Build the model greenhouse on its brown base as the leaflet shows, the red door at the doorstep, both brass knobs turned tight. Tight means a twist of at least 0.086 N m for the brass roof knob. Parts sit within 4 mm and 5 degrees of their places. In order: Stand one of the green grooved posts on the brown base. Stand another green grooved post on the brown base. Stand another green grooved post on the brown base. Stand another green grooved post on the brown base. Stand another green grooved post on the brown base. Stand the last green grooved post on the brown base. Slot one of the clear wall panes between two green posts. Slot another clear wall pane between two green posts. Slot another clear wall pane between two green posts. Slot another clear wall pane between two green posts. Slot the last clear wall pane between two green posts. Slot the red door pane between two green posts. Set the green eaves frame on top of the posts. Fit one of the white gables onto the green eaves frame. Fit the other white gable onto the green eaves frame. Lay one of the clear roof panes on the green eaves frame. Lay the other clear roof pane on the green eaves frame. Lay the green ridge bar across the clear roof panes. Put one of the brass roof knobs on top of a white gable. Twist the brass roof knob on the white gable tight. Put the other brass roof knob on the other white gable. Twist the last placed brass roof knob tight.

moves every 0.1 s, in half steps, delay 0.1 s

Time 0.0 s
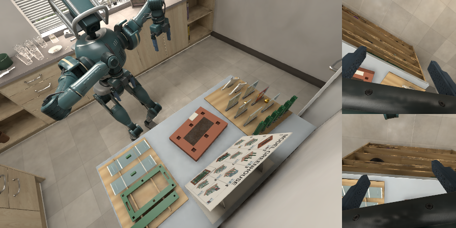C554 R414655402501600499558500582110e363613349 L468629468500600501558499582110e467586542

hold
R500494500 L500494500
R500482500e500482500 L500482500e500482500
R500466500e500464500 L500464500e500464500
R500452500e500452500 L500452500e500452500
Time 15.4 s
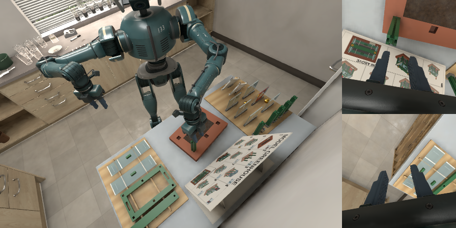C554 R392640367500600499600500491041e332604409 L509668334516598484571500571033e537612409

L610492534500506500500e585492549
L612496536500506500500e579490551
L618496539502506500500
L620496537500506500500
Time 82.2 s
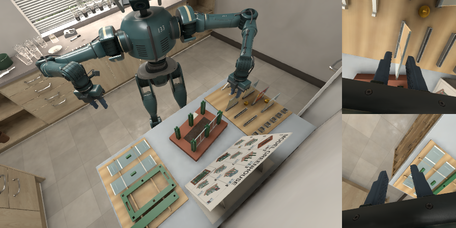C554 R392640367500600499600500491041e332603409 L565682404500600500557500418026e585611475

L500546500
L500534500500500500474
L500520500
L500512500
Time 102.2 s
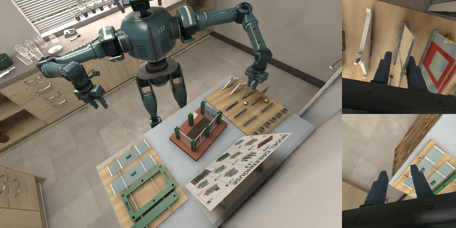C554 R393640367500600499600500491041e332604409 L596692425500600500557500418020e584611495

L500510500
hold
hold
hold
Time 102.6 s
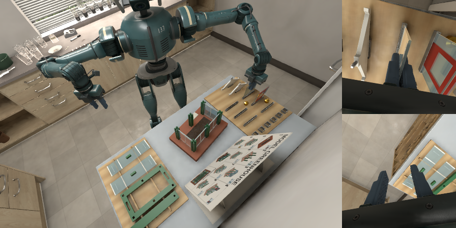C554 R392640367500600499600500491041e332604409 L596693425500600500557500418002e584612495

L500482500
L500462500
L496436498
L491420495
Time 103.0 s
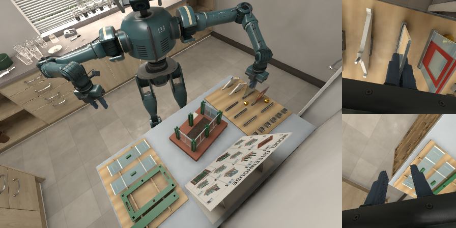C554 R393640367500600499600500491041e332604409 L596686425500600500557500418002e584611497

L481410488
L470410483
L455416474502498502500
L443424465500496502500
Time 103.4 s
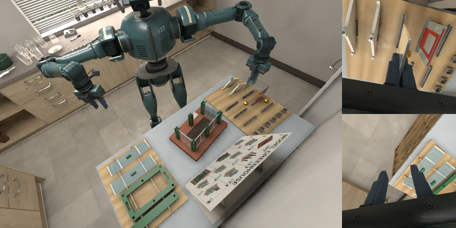C554 R392640367500600499600500491041e332604409 L590668422500600500557500418002e584610496

L426438455500496500500
Re500500502 L415454449500496500500e507488445
Re500500502 L406468442500494500500e506484431
L402480441500494500500
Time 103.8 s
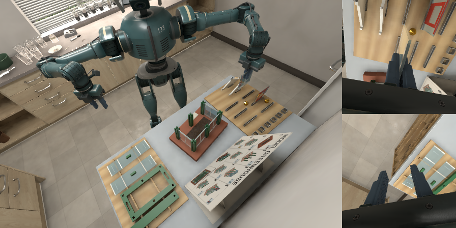C554 R393640367500600499600500491041e332604409 L573657411500600500560500420002e585608485

L398488441500496500500
L394492437500496502500
L396494437500494502500
L396494437500494502500e479486400
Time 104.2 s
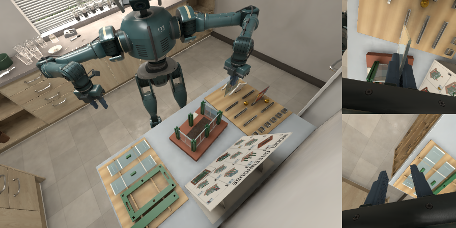C554 R393640367500600499600500491041e332604409 L551655399500600500563500422002e584606466

L398494439500494500500e471482400
L396494437500494500500e463482399
L394494437498494500500
L394492437498494500500
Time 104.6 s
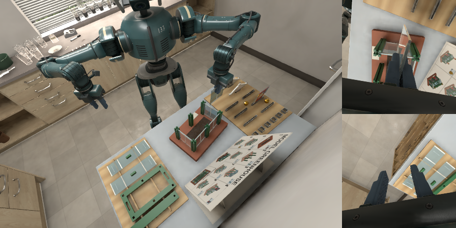C554 R393640367500600499600500491041e332604409 L530654386500600500566500425002e576603444

L398494439500494500500
L396494437500494502500
L398494439e426488420
L402494441498496500500
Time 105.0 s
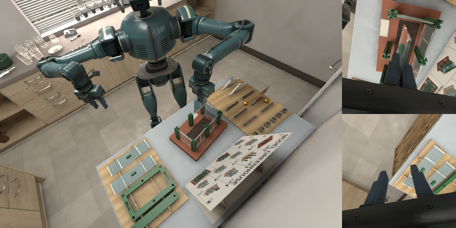C554 R393640367500600499600500491041e332604409 L508653373500600501569501428002e561601425

L413494448498496500500
L426496457498496500500
L447496469
L468496481500498500500
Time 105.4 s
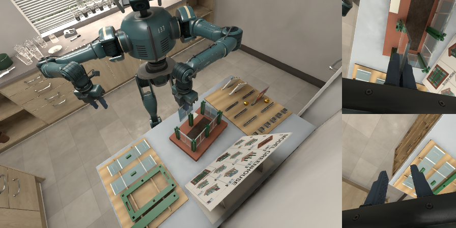C554 R392640367500600499600500491041e332604409 L492652364500600500571500430002e547600415

L485498489
hold
hold
hold
L502516502498500500500
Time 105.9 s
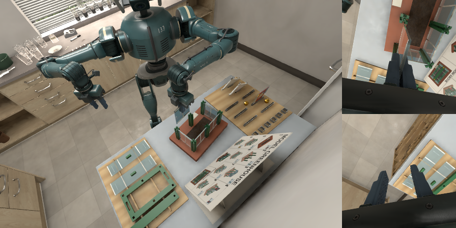C554 R393640367500600499600500491041e332604409 L490652362500600500572500430002e545600413

L502532502
L502542500
L500540500
L500534500
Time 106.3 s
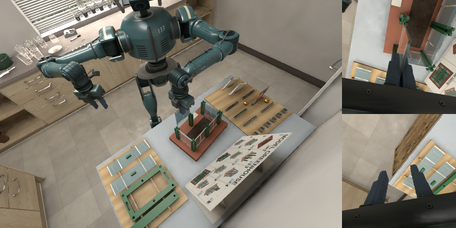C554 R393640367500600499600500491041e332604409 L490657362500600499571500430002e546603413

L500526500
L500514500
hold
hold
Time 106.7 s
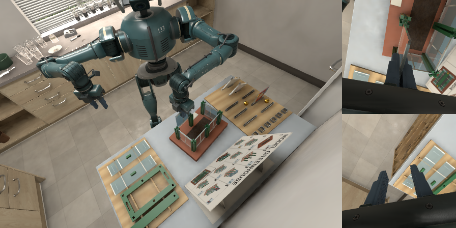C554 R393640367500600499600500491041e332604409 L490662362500600499571500430002e546606413

L500514500e500500500
L500532500e500506500
L500550500
L500558500
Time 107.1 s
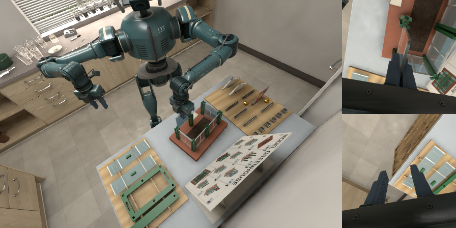C554 R392640367500600499600500491041e332605409 L490668363500600500571500430002e546608413

L500562500
L500564500
L500562500
L500554498
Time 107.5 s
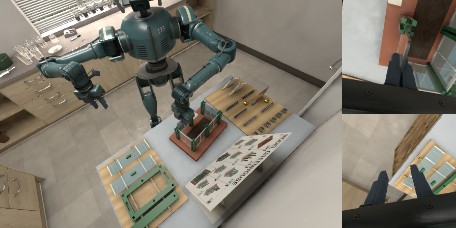C554 R393640367500600499600500491041e332605409 L490680363500600500571500430002e546613413

L500540500
L500526500
L500512500
L500504500
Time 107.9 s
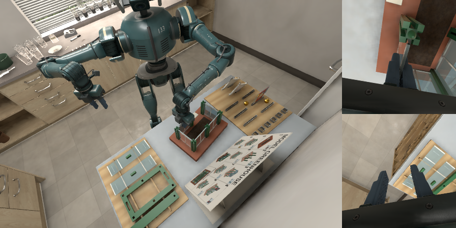C554 R393640367500600499600500491041e332605409 L490688363500600500571500430002e545618413

hold
hold
L500500500500498500524
hold
hold
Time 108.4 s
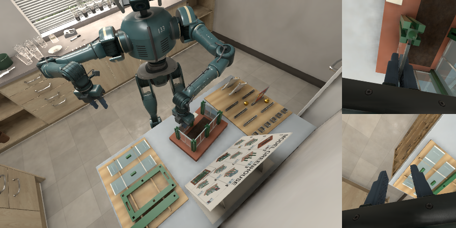C554 R393640367500600499600500491041e332605409 L490688363500600500572500431013e545618413

hold
hold
hold
L500490500
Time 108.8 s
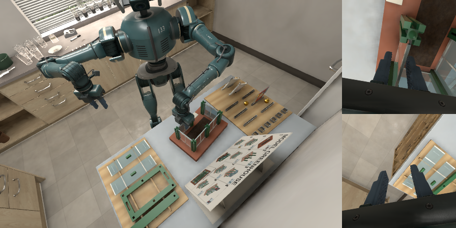C554 R393640367500600499600500491041e332605409 L490688363500600500572500431026e545618413

L500472500
L500450500500502500500e504470500
L500432500e506462501
L508428503e512460505
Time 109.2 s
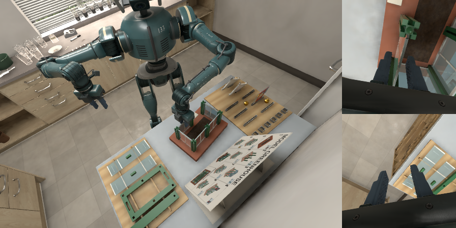C554 R393640367500600499600500491041e332604409 L490680362500600499571500430026e545615413

L523438510
L548452520500502500500
L575466531500504500500
L596480541502504500500
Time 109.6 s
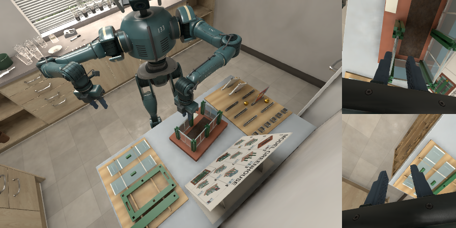C554 R392640367500600499600500491041e332604409 L497668365500600499571499429026e550608416

L606490545502504500500e576494567
L608498544500506500500e573492576
L609504546500506500500
L611506548502506500500
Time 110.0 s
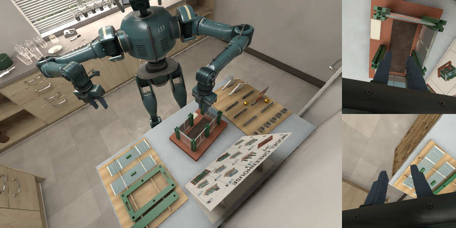C554 R392640367500600499600500491041e332604409 L519667374500600499568499427026e566607430

L613504548
L613506548500504500500
L613506548500506500500e540502589
L615506548500506500500e532498585
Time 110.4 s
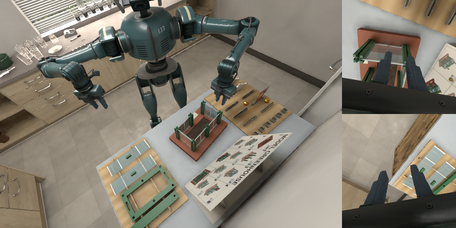C554 R393640367500600499600500491041e332604409 L546668386499600499565500424026e580608453

L613506548502506500500e526502582
L615506548e519504577
L615508548500504498500e512502571
L613508548500506498500
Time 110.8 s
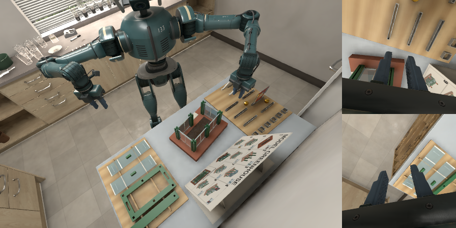C554 R392640367500600499600500491041e332604409 L567669394499600500563501422026e584609465

L611508546500506500500
L609510546500506500500
L606514545
L594520540500504498500
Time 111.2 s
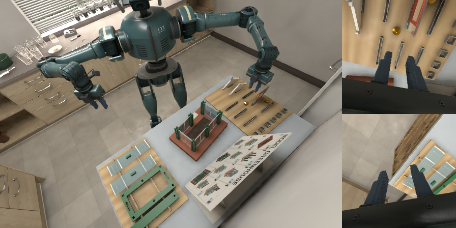C554 R393640367500600499600500491041e332604409 L592671405499600500559500419026e585610480

L583526535502504498500
L560530525
L535530515500502500500
L515522507
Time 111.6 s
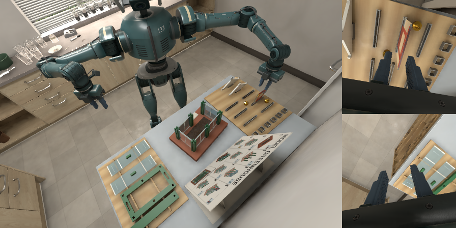C554 R393640367500600499600500491041e332604409 L606677411500600500557501418026e585611482

hold
L500502500
hold
hold
L500518500
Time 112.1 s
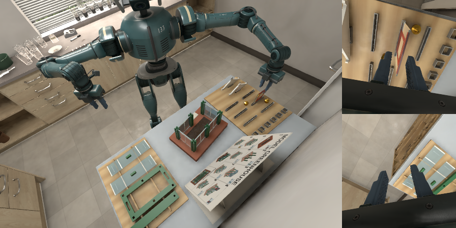C554 R392640367500600499600500491041e332604409 L606679411500600500557500418026e585611482

L500538500
L500554500
L500556498
L500548500
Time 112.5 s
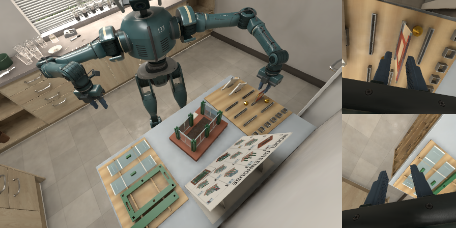C554 R393640367500600499600500491041e332604409 L606687411500600500557501418026e585613480

L500536500500500498474
L500522500
L500510500
Le502492496
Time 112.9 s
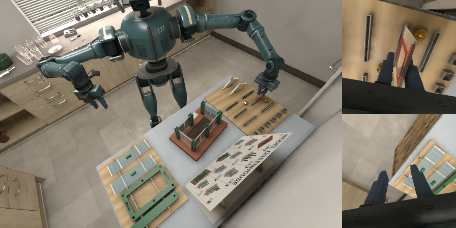C554 R393640367500600499600500491041e332604409 L606693411500600500557500418009e585614479

hold
hold
hold
L500500500
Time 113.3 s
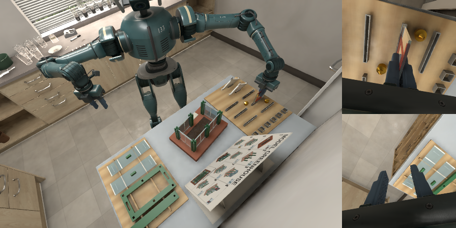C554 R392640367500600499600500491041e332604409 L606694411500600500557500418002e585613478

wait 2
L500482500
L496460498
L479436494500498500500
L459424488
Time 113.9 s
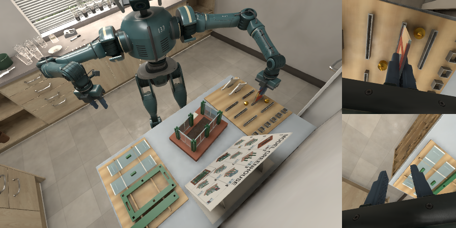C554 R393640367500600499600500491041e332604409 L605686410500600500557500418002e585612480

L436424482500496500500
L417432475
L403442471502494502500
L397452467502494502500
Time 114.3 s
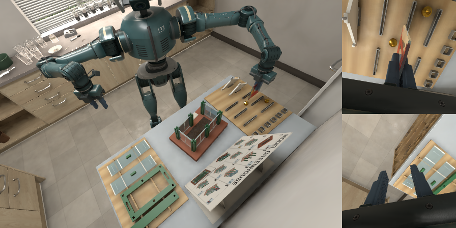C554 R392640367500600499600500491041e332604409 L589672406501600500560500420002e585610480

L388456466500494500500
L386458466500494500500e496486456
L384460464500494502500e493482442
L382462465500494502500
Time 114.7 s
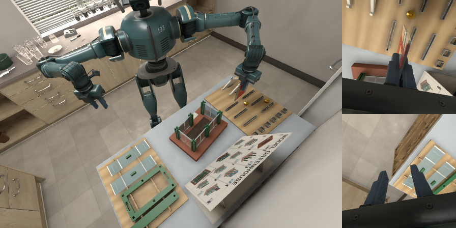C554 R393640367500600499600500491041e332604409 L569664400501600500563500422002e585608474

L382462465500492500500
L382460465500492500500
L382462465500494502500
L384464466500494502500e466474415
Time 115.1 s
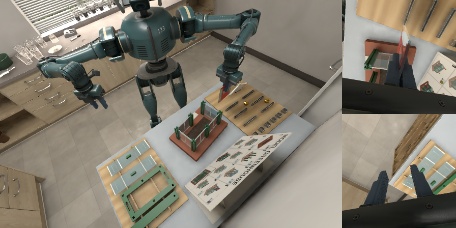C554 R393640367500600499600500491041e332605409 L541655392501600500567500426002e581604455

L386466466500494502500
L390472466500494500500
L399484469500494500500
L413494474500494500500
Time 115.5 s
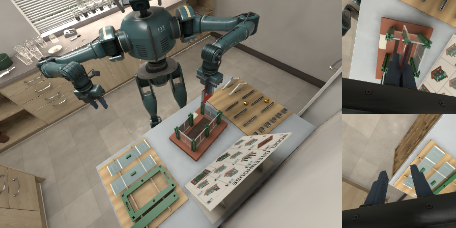C554 R392640367500600499600500491041e332604409 L521649386501600501570500429002e574600441

L442510483
L469520491
L488516495
hold
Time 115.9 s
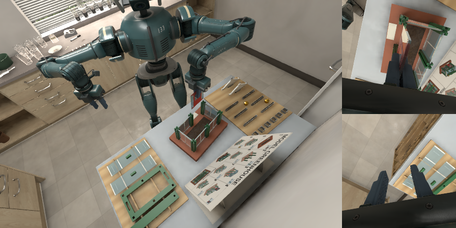C554 R393640367500600499600500491041e332604409 L509652382501600501571500430002e566600431

L500500500
hold
L502502500
L502516500500498500500
L502532500e502506502
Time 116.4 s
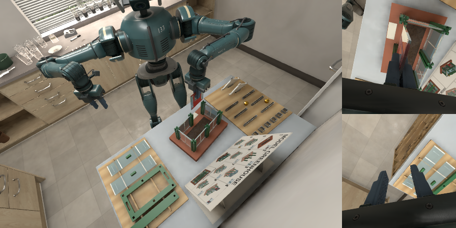C554 R392640367500600499600500491041e332604409 L510653382500600501572500430002e566601431

L500540500
L500538500
L500532500
L500524500
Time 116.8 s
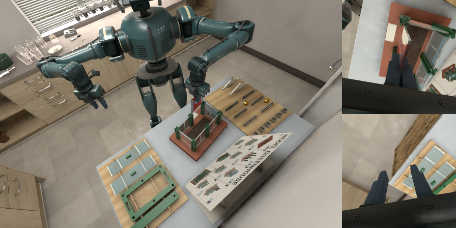C554 R392640367500600499600500491041e332605409 L510660382500600501572500431002e567603431

L500514500
hold
hold
L500514500
L500532500
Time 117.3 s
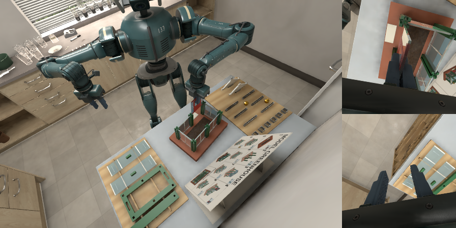C554 R392640367500600499600500491041e332604409 L510663382500600501572500431002e567605430

L500550500
L500558500
L500564500
L500562500
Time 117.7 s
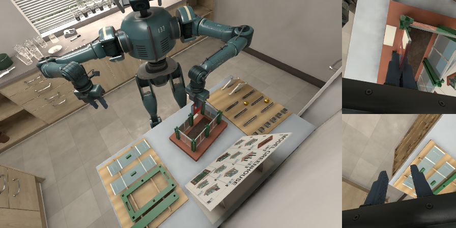C554 R393640367500600499600500491041e332605409 L509673382500600501572501431002e566611430

L500558500
L500554500e498518498
L500542500498500500500
L500528500
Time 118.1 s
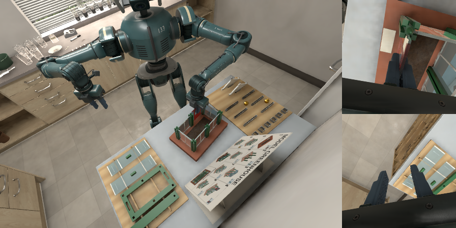C554 R393640367500600499600500491041e332605409 L509685382500600501572501431002e566615429

L500512500
hold
hold
L500502500500500500524
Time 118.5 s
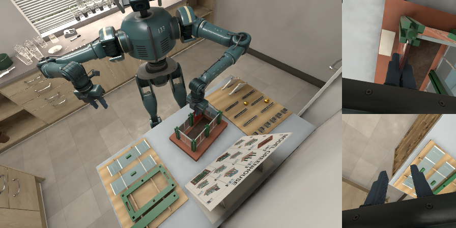C554 R392640367500600499600500491041e332605409 L509688382500600500572500431002e566616429

hold
hold
hold
hold
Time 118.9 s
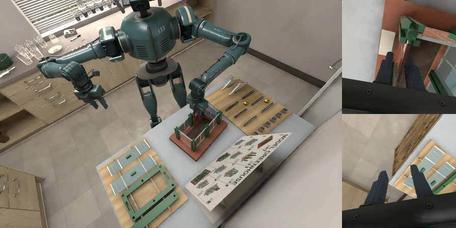C554 R393640367500600499600500491041e332605409 L509688382500600500572500431026e566616429

hold
L500490500
L500474500
L500454500
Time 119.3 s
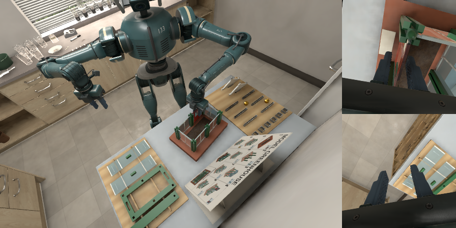C554 R393640367500600499600500491041e332605409 L509686382500600500572500431026e566615430

L500438500
L504434504
L511440507
L526446518
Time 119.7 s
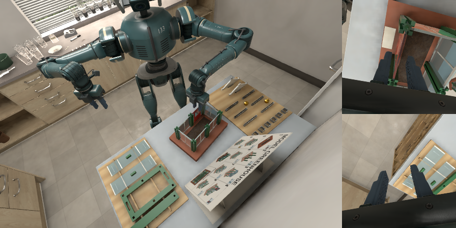C554 R392640367500600499600500491041e332605409 L510674383500600500572500431026e567611431

L545442530
L564440540e544470566
L573442548e545472576
L577444551e542476583
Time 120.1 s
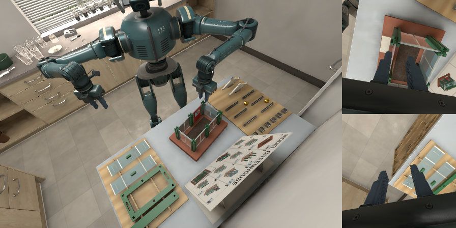C554 R393640367500600499600500491041e332604409 L522661391500600500572500431026e576604444

L579444553
L581444555500500500514
L583442555
L577448549
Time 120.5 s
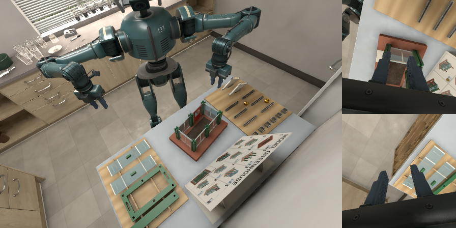C554 R392640367500600499600500491041e332604409 L537650400500600499572499431034e582602458

L566458542502500500500
L551468533
L536476523
L521486512
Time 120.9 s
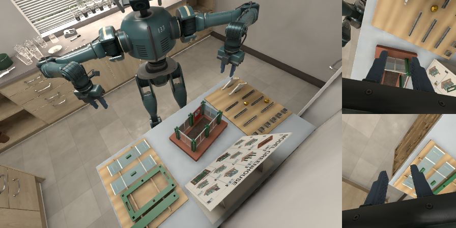C554 R393640367500600499600500491041e332604409 L551641409500600500572500431040e585603474

L509494505
hold
hold
hold
B500500505
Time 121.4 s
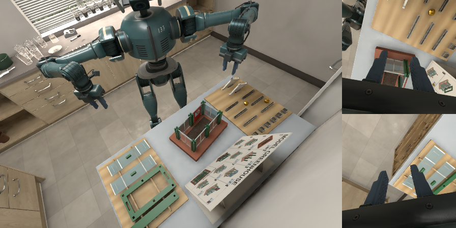C554 R392640367500600499600500491041e332604409 L552641410500600500572500431040e585603475

B500500518
B500500536
B500500552
B500500561
